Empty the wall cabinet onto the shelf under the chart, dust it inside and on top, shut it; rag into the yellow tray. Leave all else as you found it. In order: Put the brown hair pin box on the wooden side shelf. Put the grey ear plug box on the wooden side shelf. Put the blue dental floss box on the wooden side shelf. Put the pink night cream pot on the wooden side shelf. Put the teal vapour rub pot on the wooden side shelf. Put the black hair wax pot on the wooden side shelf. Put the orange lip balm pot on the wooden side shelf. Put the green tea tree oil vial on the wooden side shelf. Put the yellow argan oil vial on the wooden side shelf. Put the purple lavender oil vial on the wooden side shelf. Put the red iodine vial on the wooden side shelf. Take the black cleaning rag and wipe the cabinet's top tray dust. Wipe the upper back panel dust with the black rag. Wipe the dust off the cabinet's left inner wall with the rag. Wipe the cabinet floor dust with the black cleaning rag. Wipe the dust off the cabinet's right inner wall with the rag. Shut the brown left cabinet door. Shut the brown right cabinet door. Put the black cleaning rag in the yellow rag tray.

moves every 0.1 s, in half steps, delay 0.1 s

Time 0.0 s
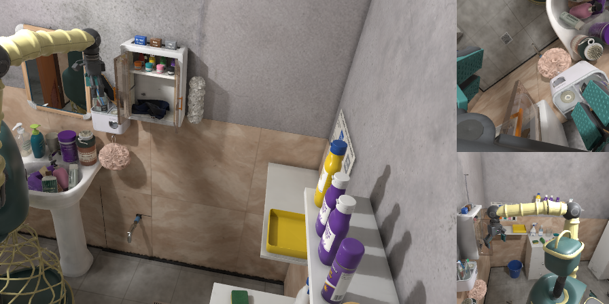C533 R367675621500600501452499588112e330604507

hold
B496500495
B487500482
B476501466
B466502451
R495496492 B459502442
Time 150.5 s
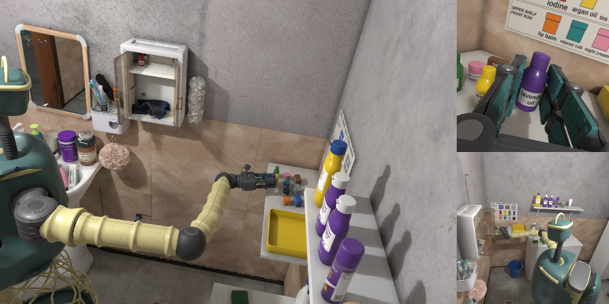C533 R578757589599500514514500401028e488735466

R517542503
R502532503
R498522501
R498514501
hold
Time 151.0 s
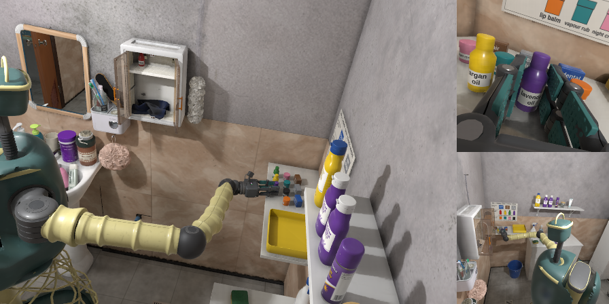C533 R581767589599500511511500401028e488740472

R498504501501500502515
R498504501501500502513
hold
hold
hold
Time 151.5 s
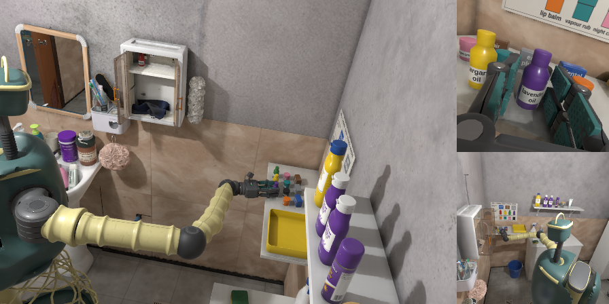C533 R581768589599500511511500401041e488741472

hold
hold
R487496499
R471490495e499504484
R448480494500498500500
R431470493500496500503
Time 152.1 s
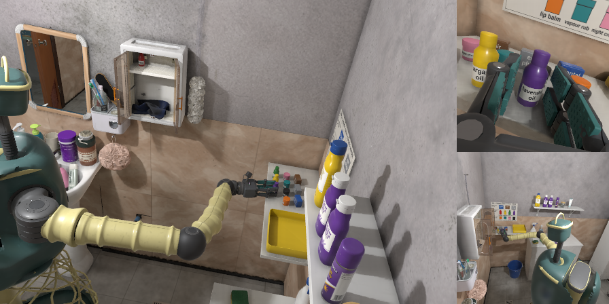C533 R578767589599500511511500401041e487741470

R423450493500490500500
R425432494500482500495
R426420496499478498500
R425420499500476500495
R423424503498474501500
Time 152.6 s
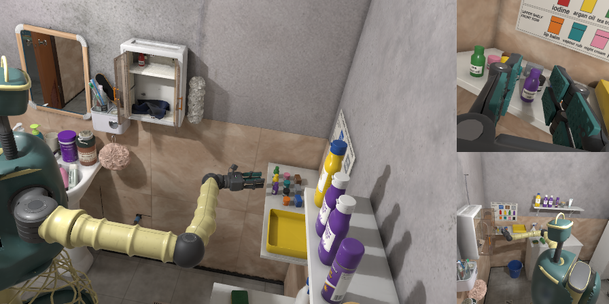C533 R558752587597500523523500403037e486734456

R417426509498474501500
R413432514500474500500
R411434518500474500500
R411436520500474500500e492478469
R409438522498474501500
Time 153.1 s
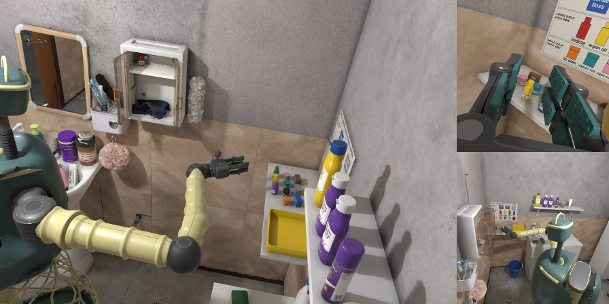C533 R536733590589501545545500411037e484724444

R411438520498474501500
R409436522499474498500
R409438522499474498500
R409438522500474500500
R409438519498474501500
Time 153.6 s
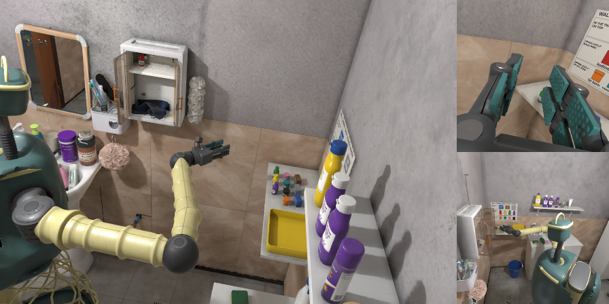C533 R511717595576502565565499424037e482717439

R408438520498474501500
R408438520500474500500
R409438522500474500500
R411440520498474501500e495470503
R409438519498474501500
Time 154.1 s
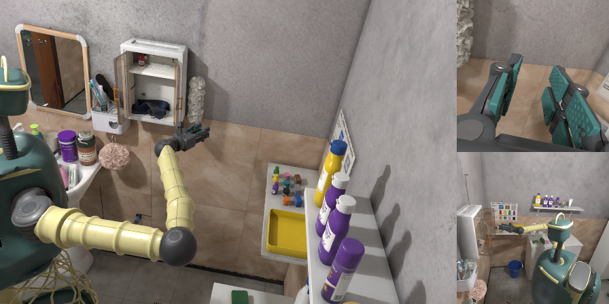C533 R487700601559502581581499441037e480707438

R409438519500474500500
R408438520500474500500
R408440520498474501500
R409440519498474501500
R409438519498474501500
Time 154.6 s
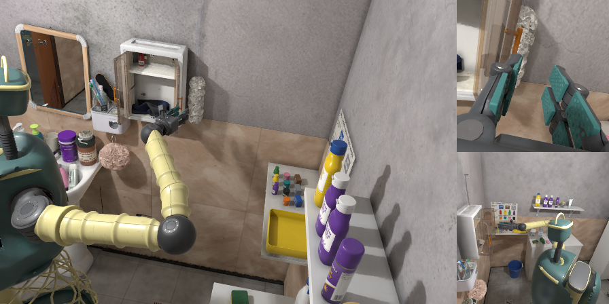C533 R462684606538504592592499462037e478697440

R409438519500472500500
R409440519500474500500
R409442519498474501500
R411442520498474501500
R410440523500474500500
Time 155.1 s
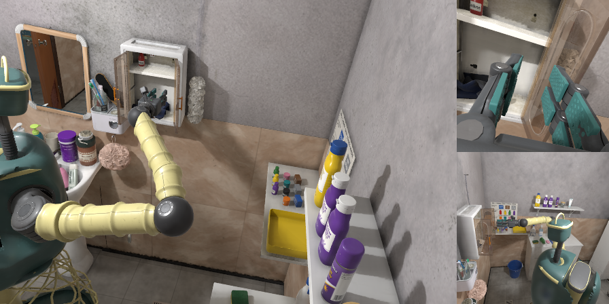C533 R437667611515505599599500485037e475683445

R415446539500476500500
R425454557500480500500e493458569
R442468579500486500500
R457482595
R470492604500496500500
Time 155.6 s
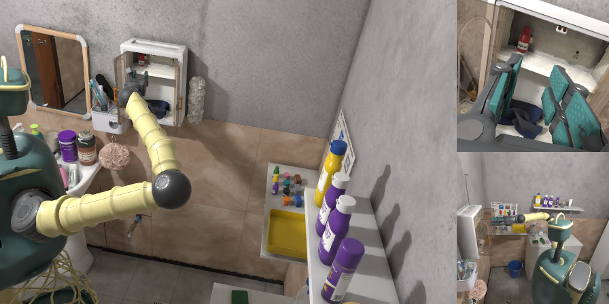C533 R416654624496505600600500505037e472670461

R477498604
R484500596
R491502585
R496502563
R498502537
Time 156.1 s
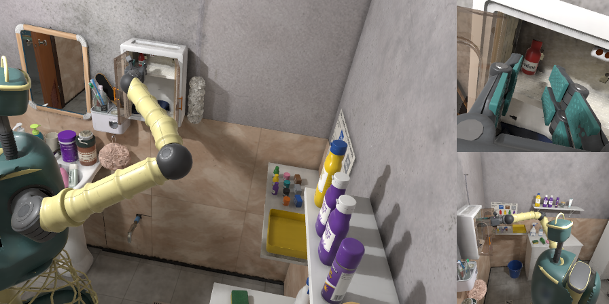C533 R410653651493506600600500507037e470665489

R501500516
hold
hold
hold
R499500513
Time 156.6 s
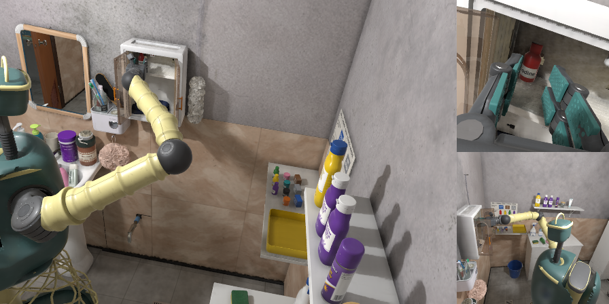C533 R410653657494505600600500506037e469666494

R496500527
R494504542
R494504552
R496502553
R496502548
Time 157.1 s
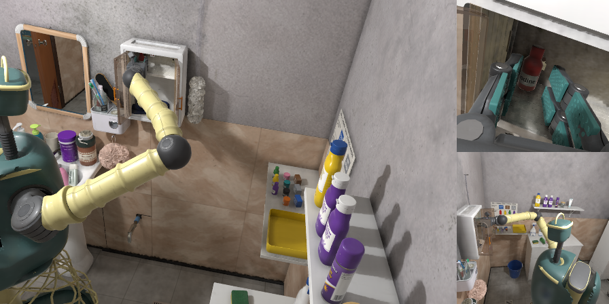C533 R409653665494505600600500506037e468666502

R496502538
R499502527
R499500513
hold
R499498498
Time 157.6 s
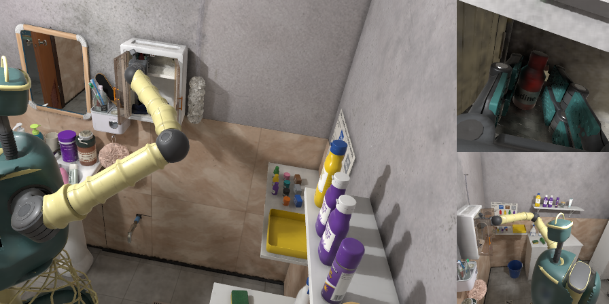C533 R409654674494506600600500506037e466666510

R498500501501500502486
hold
hold
hold
hold
R500500500500500500494
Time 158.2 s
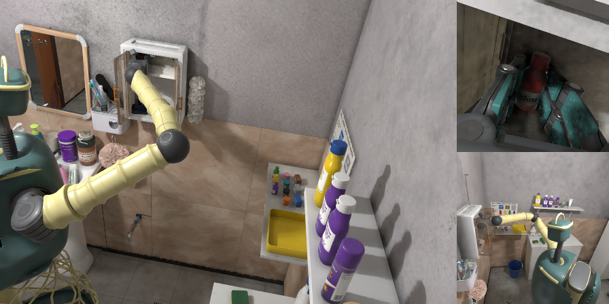C533 R409654674494505600600501506028e466667511

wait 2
R500494493
R501490483
R502490463
R503496446
R506500429
R507500419
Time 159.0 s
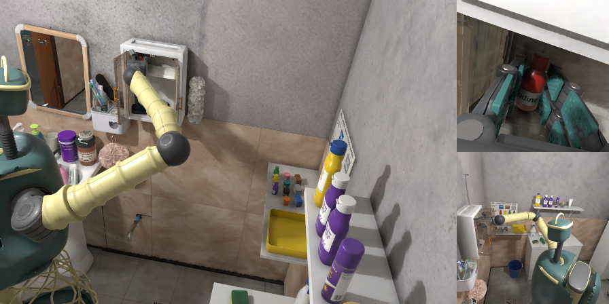C533 R409652667494505600600501506028e468666504

R503498414499500498500
R503498417
R503500424
R504500430e508508432
R503500450e506506451
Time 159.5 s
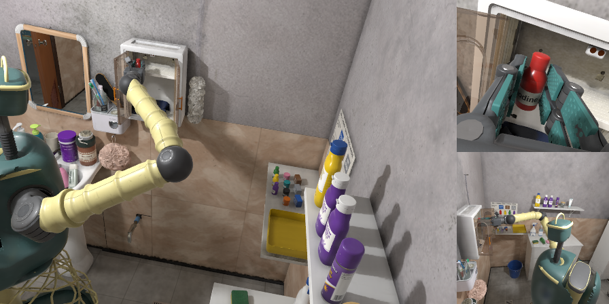C533 R411652644494505600600500506028e471666483

R500500471
R498498489
R497500499
hold
hold
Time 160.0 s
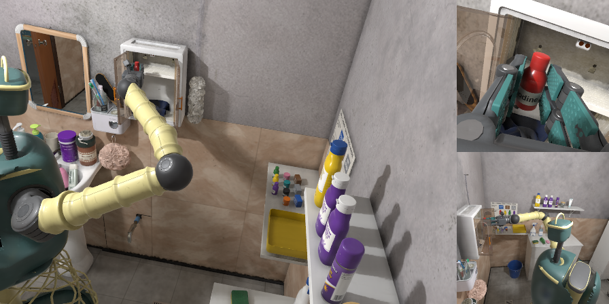C533 R411652636494505600600500506028e472667475

R502498489
R506500472
R516502449500502500500
R530506430500504500500
R545516420500506500500
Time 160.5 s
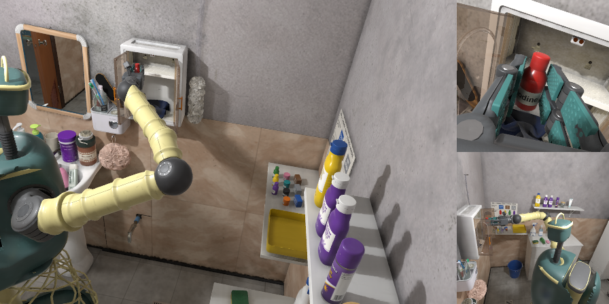C533 R413653630495505600600500505028e472668468

R558528424500510500500
R572538438498516501500
R580546455498520501500
R583552467500522500500
R586554475500524500500
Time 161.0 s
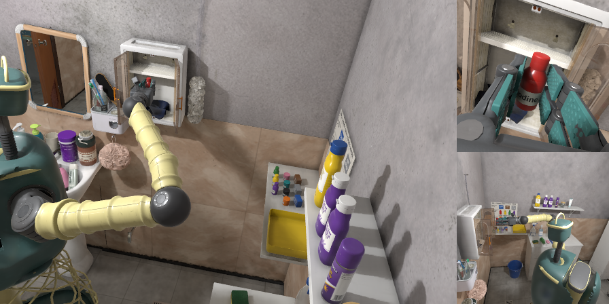C533 R430661611507505600600500493028e473678445

R589554475500524500500
R589556475500524500500
R586554475500524500500e509550473
R584554476499524498500e506546477
R587554476498524501500e505542478
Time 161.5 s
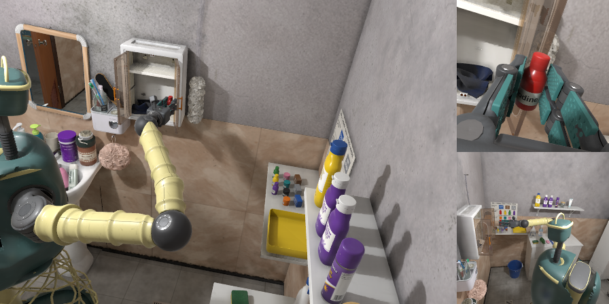C533 R454676603528504596596500472028e475692436

R587552476500524500500
R586554475500524500500
R588556473500526500500
R586554475500524500500
R586556475500524500500
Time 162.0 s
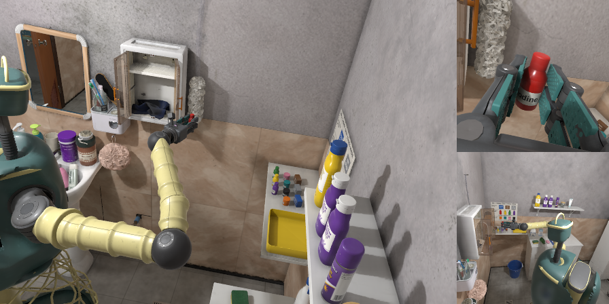C533 R479691596549505587587500451028e476703430

R586556475500524500500
R586554475500524500500
R586554475500526500500
R586552475500526500500
R586554475500524500500
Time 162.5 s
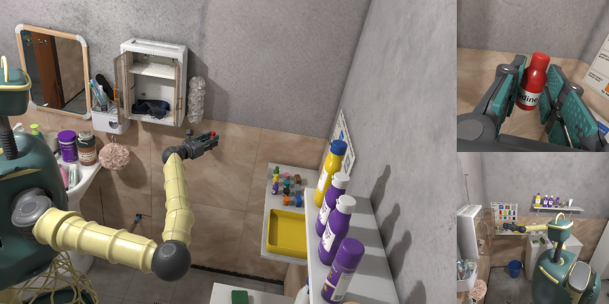C533 R503707588567505574574500433028e477712427

R586554475500524500500
R585554473500524500500e506532506
R586556475500524500500
R586554475500524500500
R586554475500524500500
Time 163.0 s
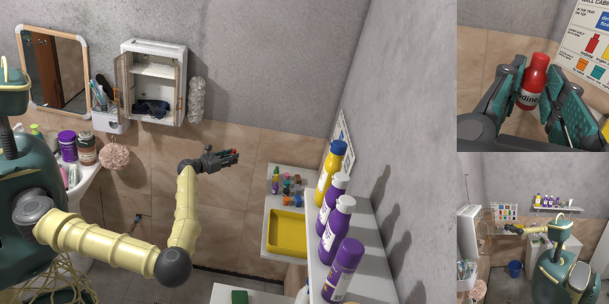C533 R527722580582505557557500418028e478719428

R585554473500524500500
R586554475500526500500
R586558482500526500500
R583562488500524500500
R580564495500524500500
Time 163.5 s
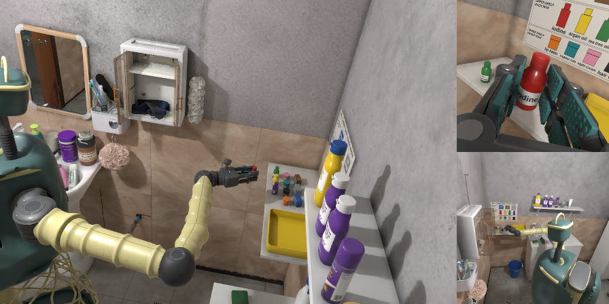C533 R551738573593505537537501407028e481725433

R579564501500524500500
R577564507498524501500
R570564509498522501500
R553560508500516500500e511536557
R532554505500510500500
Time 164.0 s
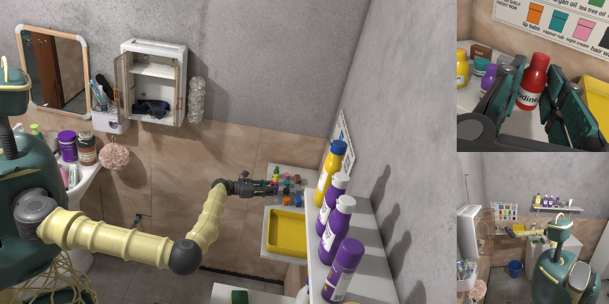C533 R573756572599505516516500401028e485732449

R514542503500506500500
R502530503
R498520504
R497514502
R498506501
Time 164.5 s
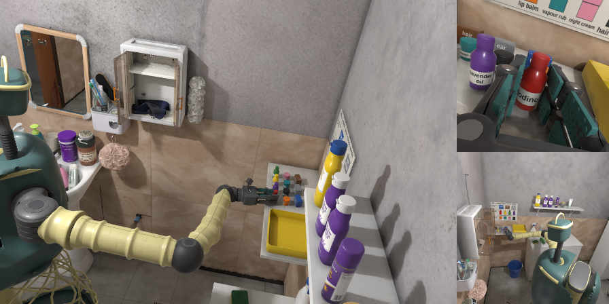C533 R578767573599505511511500401028e486738455

R498506501501500502515
R498506501501500502513
hold
hold
hold
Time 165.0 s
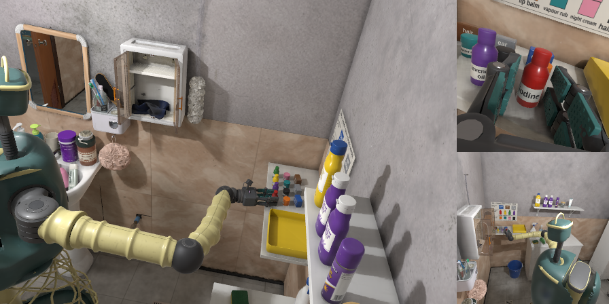C533 R578768573599505511511501401041e486738455

hold
hold
R487496499
R472490497500500500503
R449480495500498500500
